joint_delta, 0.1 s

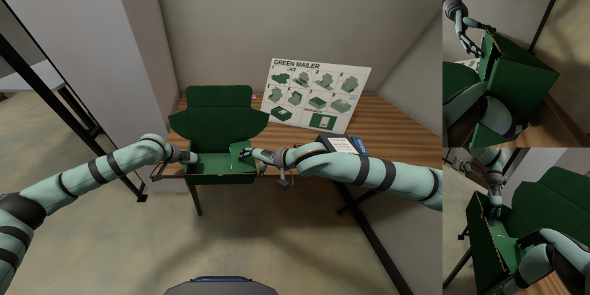R joints 65 69 -61 123 63 -42 52, 499 -103 852, 10 27 -96, 73 64 26, 81, tips 13 -11 103, 18 89 104, 3 90 105. L joints 58 54 -50 106 80 -59 -18, 556 116 798, 42 7 -90, -12 99 2, 6, tips 11 -26 103, 18 -42 106, 3 -45 104. Torso joints 165. Base. Head 0 34. Camera 198 -1 1278, 68 0 -73, 0 -100 0

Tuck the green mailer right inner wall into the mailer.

R503499498497505499498500t500501501i500499501m501496501 L496495496492489503497495t502493498i499509496m500501499 B500500500
